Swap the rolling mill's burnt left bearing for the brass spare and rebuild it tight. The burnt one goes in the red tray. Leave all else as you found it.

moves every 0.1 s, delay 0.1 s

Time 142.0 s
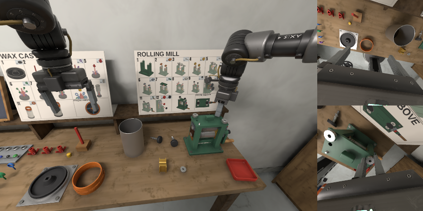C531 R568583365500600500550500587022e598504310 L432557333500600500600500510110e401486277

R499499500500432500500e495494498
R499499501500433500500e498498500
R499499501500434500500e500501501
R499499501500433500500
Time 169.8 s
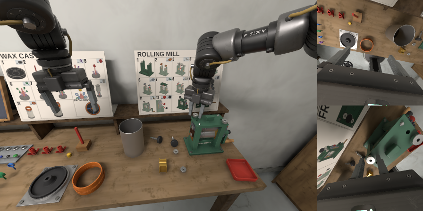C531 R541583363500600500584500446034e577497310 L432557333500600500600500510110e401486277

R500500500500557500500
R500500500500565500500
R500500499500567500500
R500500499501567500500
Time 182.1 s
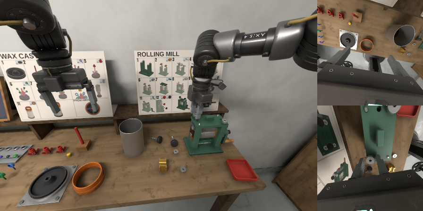C531 R541583363500600500514500401034e581504315 L432557333500600500600500510110e401487277

R500500499501567500500e500499499
R500500499501567500500
R500499500500567500500e499497498
R500500500500554500478
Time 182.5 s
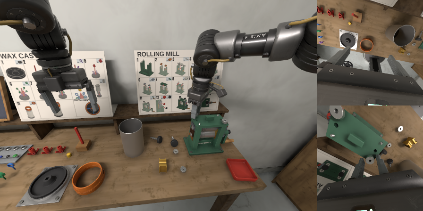C531 R541583362500600500431500428034e582504315 L432557333500600500600500510110e401486277

R500499500500530500500
hold
hold
hold
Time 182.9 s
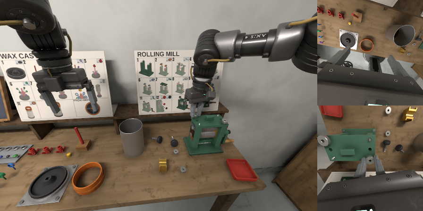C531 R541583362500600500405500469022e582504315 L432557333500600500600500510110e401486277

hold
R499500500500486500500
R499500500500462500500e495492495
R499500500500442500500
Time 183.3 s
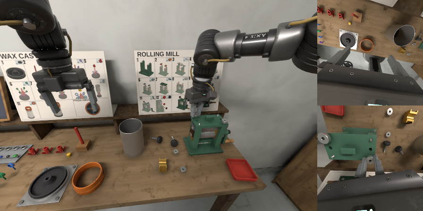C531 R541583363500600500414500450021e581503315 L432557333500600500600500510110e400487277

R499500500500435500500e495492495
R499500500500434500500
R499500500500434500500e500500500
R499500500500433500500
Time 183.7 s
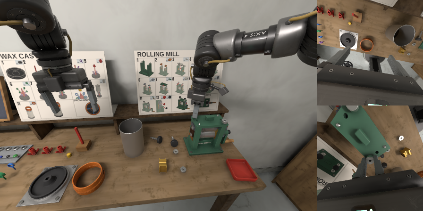C531 R541583363500600500473500404021e580501313 L432557333500600500600500510110e401487277

R500500500500433500500e501502501
R499499500500433500500
R499498500499434500500
R499497500499447500500
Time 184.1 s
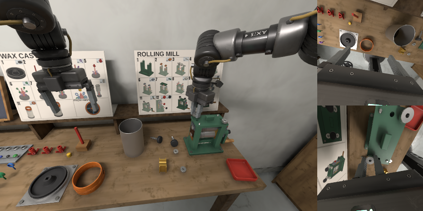C531 R541582362500600500558500419021e580500313 L432556333500600500600500510110e401486277

R499498500500470500500
R500499500
hold
hold
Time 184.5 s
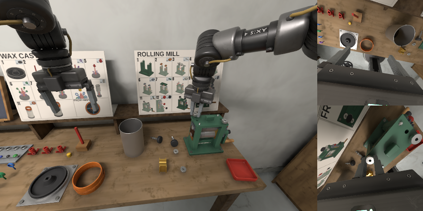C531 R541582362500600500584500446021e578498311 L432556333500600500600500510110e401486277

hold
R500494500
R498488499
R494483497500504500500
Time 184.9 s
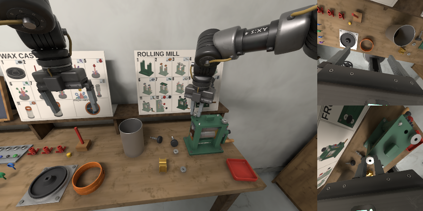C531 R541581362500600500584500446021e578498311 L432556333500600500600500510110e401486277

R489484494500509500500
R482493491500520500500
R475506488500532500500
R469520485500546500500
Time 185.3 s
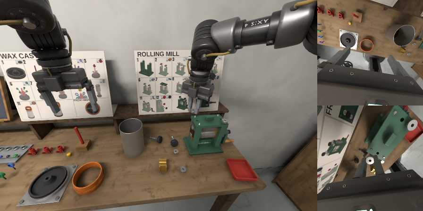C531 R536576360500600500573500431021e576496309 L432556333500600500600500510110e401486277

R466528483500554500500
R465534482500560501500
R465536482500562501500
R467537483500563501500
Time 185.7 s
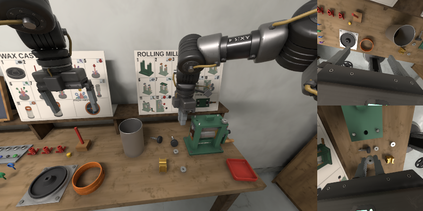C531 R523588353500600500509500400021e573503316 L432556333500600500600500510110e401486277

R469539484500563500500e483530521
R472541486500563500500e480524516
R475543487500562500500e480524514
R480544489501559500500
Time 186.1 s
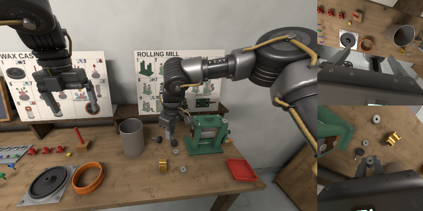C531 R511603347500600500431500427021e567515324 L432557333500600500600500510110e401487277

R484543491501554500500
R490539495500540501500
R495534497500526501500
R498525499500512500500
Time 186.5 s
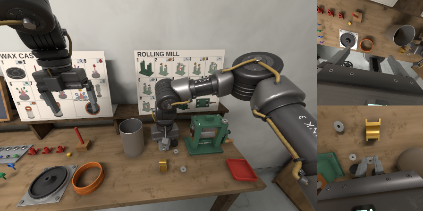C531 R505619345500600500401500483021e561527330 L432557333500600500600500510110e401486277

R500516499
R500509500
R500505500500500500513
hold
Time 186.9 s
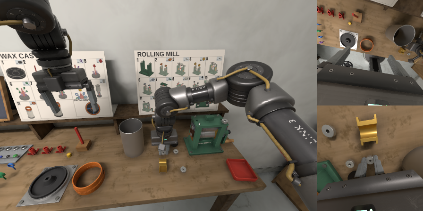C531 R505626344500600500401500490021e561533332 L432557333500600500600500510110e401486277

hold
hold
hold
hold
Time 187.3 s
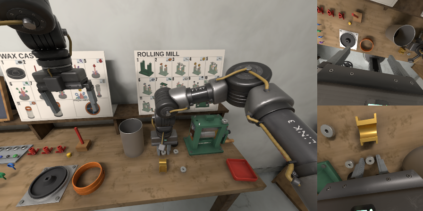C531 R505626345500600500401500490034e560534332 L432557333500600500600500510110e401487277

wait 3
R500490500
R501478500500502500500
R502465500501509500500e505474491
R505457500501519500500e506463486
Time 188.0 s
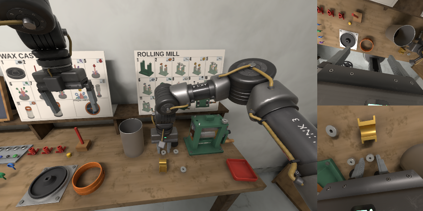C531 R505621344500600500400500492034e561531331 L432557333500600500600500510110e401486277

R510452501500534500500e510460483
R516451502499549500500e515461481
R522453502500557500500e520464480
R528455503500560500500e524467480
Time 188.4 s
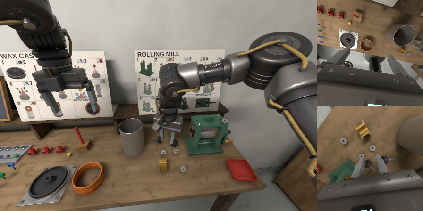C531 R510602345500600500409500541034e565517326 L432557333500600500600500510110e401486277

R534459504500561500500e526469478
R537463504500560500500e528474478
R540466505500560500500e528476477
R543468505499561500500e530481479
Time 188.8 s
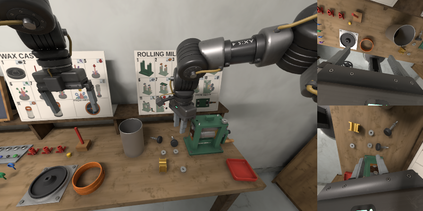C531 R523587347500600501467499594034e575505317 L432557333500600500600500510110e401486277

R546472506499561500500e529482478
R547475506500561500500e528486479
R548477506500561499500e526487478
R549480505500561499500e525490480
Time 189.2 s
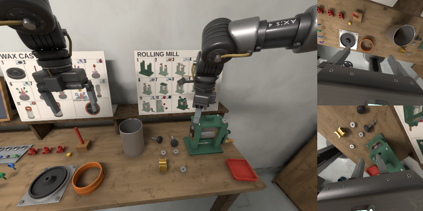C531 R540576349500600500547500588034e587498309 L432557333500600500600500510110e401486277

R549484506500560500500e523492481
R550489506500559500500e525497484
R546498505500552500500
R539509504500543499500
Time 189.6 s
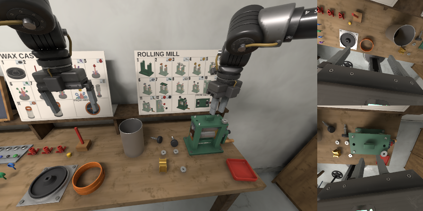C531 R562571351499600500598501520034e600496301 L432557333500600500600500510110e401487277

R527520504500531499500
R516528503500520499500
R506527501500509500500
R502521500
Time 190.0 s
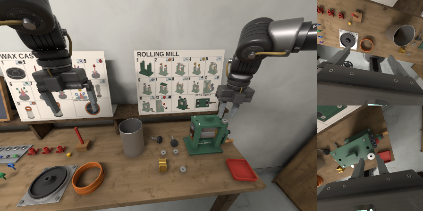C531 R569579352500600500599500489034e605501302 L432557333500600500600500510110e400487277

R500513500
R500508499500499500478
hold
hold
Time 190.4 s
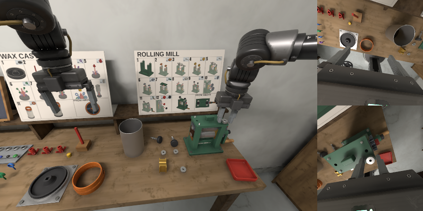C531 R570584352500600500599500489034e608505304 L432557333500600500600500510110e401487277

hold
R499500500
R498500501
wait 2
L499500500
hold
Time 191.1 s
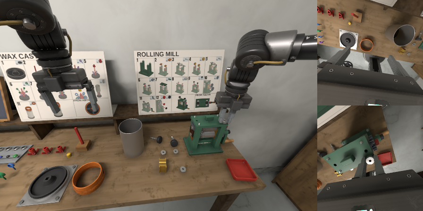C531 R570584352500600500599500489022e607505304 L432557333500600500600500510110e400487277

hold
R498500500500475500500e497494497
R499500500500451500500
R499500500500436500500
R499500500500434500500e495492495
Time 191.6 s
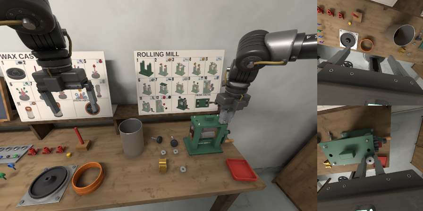C531 R570584352500600500592500538022e607503303 L432557333500600500600500510110e400487277

R499500500500433500500
R499500500500433500500e499498499 L500500501
R499500500500434500500
R499500500500435500500
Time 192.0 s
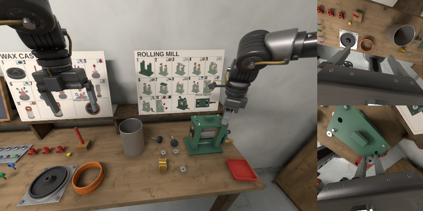C531 R570584352500600500539500592022e606501302 L432557333500600500600500510110e401487277

R500500500500434500500e500500500
R500500500500434500500
R500500500500434500500e501502501
R500500501500435500500
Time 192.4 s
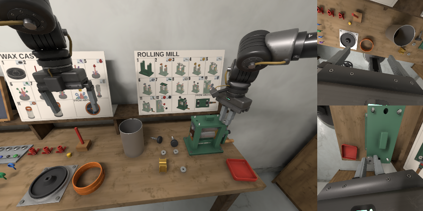C531 R570584352500600500453500588021e606501302 L432557333500600500600500510110e401487277

R500500501500434500500
R500500501500435500500e500502501 L500500500
R500500501500434500500
R499500501500434500500
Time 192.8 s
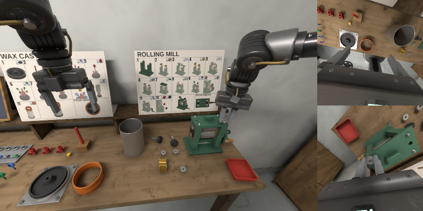C531 R570583352500600500402500521021e606501302 L432556333500600500600500510110e401486277

R499500501500434500500e500500501
R499500501500434500500
R498500501500435500500e500501501 L499501500
R498500501500434500500e500501501
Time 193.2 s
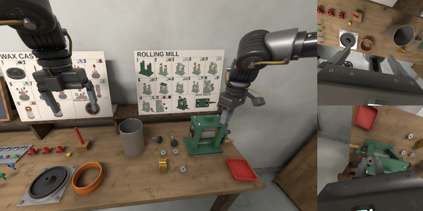C531 R570584352500600500422500437021e605501302 L432557333500600500600500510110e400486277

R498500501500434500500
R498500501500434501500e501502501
R498500501500435501500 L499500500
R498500501499434500500
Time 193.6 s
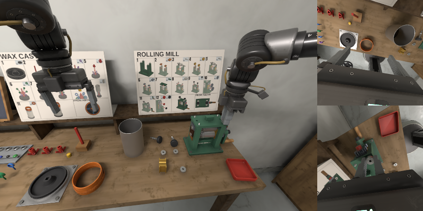C531 R570583352501600500499500400021e605501302 L432557333500600500600500510110e400486277

R498500500499434500500
R498500500500438500500e501501501
R498500500500458500500
hold
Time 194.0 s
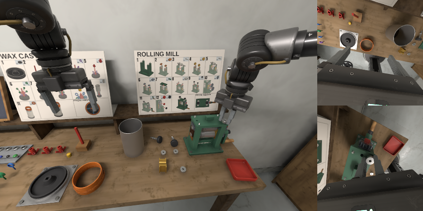C531 R570583352501600501577500436021e605501301 L432557333500600500600500510110e400486277

L500500500
hold
R499500500499500500500
hold
hold
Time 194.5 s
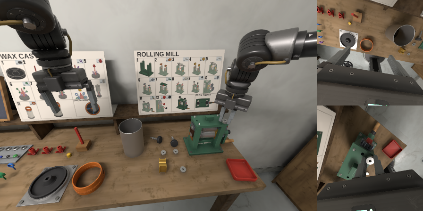C531 R570583352500600500579500438021e605501302 L432557333500600500600500510110e400487277

hold
R499500500500500500513
hold
hold
R499500500500501500500
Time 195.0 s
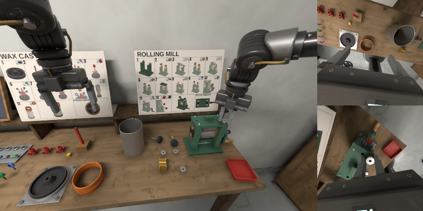C531 R570583352500600500579500439031e605501302 L432557333500600500600500510110e401486277

hold
hold
R500500499500514500500
R500500499500538500500
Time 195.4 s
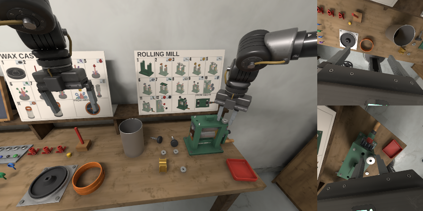C531 R570583352500600500578500438034e605501302 L432557333500600500600500510110e401486277

R500500500500557500500
R500500500500565500500
R500500500500567500500
R500500500500567500500e504506503
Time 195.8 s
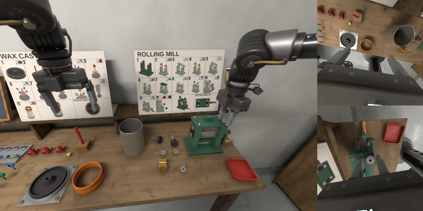C531 R570583352500600500505500400034e607504304 L432557333500600500600500510110e401486277

R500500500501568500500e500499499
R500499500501567500500
R500499500500567500500e500500500
R500500500500567500500e499498499
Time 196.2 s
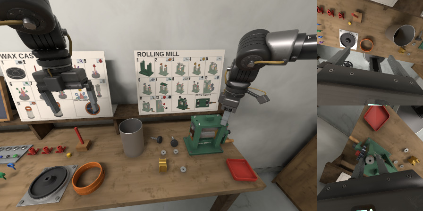C531 R570583352500600500433500426034e608505304 L432557333500600500600500510110e401486277

R500501500500568500500
R500500499500567500500e501502501
R500499500500567500500e500499499
R500499500500566500500
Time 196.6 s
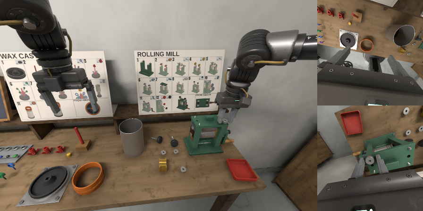C531 R570583352500600500402500518034e608505304 L432557333500600500600500510110e401487277

R499500500500567500500e500500500
R500500500500567500500e499498499
R500500500500567499500
R500499499500567499500e499500500
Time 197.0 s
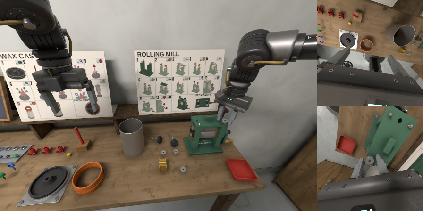C531 R570583352500600500444500583034e608505304 L432557333500600500600500510110e401487277

R500500499500566500500e499498499
R500500500500567500500
R500500500500567500500e501501501
R500500500500567500500e500499499
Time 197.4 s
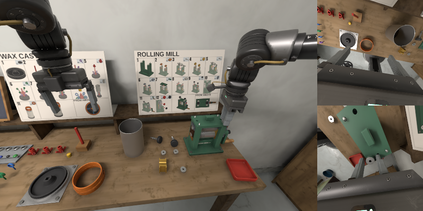C531 R570583352500600500540500592034e608505304 L432557333500600500600500510110e401487277

R500500500500553500478
R500500500500530500500
hold
R500500500
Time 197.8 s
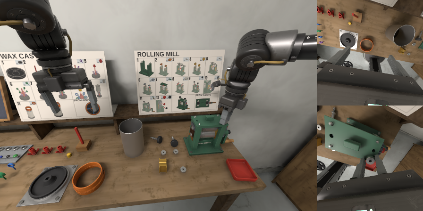C531 R570583352500600500578500562023e608505304 L432557333500600500600500510110e401487277

hold
R500500500500500500500
R500500500500487500500
R500500500500463500500e497493496
R500500500500443500500
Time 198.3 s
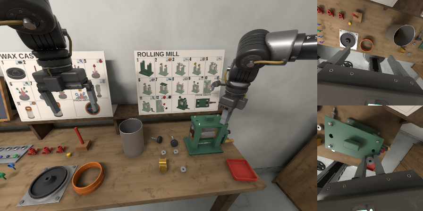C531 R570583352500600500575500566022e608505304 L432557333500600500600500510110e401487277

R500500500500435500500
R500500500500433500500e495492495
R500500500500433500500e497495497
R500500500500433500500
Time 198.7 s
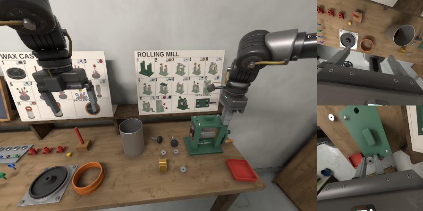C531 R570584352500600500504500600022e606502302 L432557333500600500600500510110e401487277

R500500500500433500500
R500500501500433500500e501502501
R499500501500433500500
R499500501500433500500
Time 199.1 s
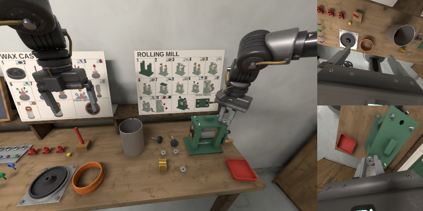C531 R570583352500600500424500565022e606501302 L432557333500600500600500510110e401487277

R499500501500433500500e499501501
R499500501500433500500
R499500501500432500500e501502502
R498500501500434500500 L499500500
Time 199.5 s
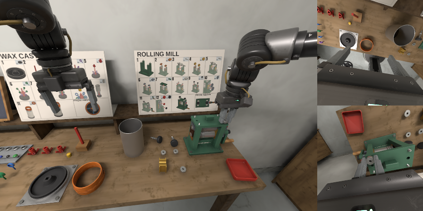C531 R570583352500600500402500480022e606501302 L432556333500600500600500510110e401486277

R498500501500433500500
R498500501500433500500e500502501
R498500501500433500500
R498500501500432500500
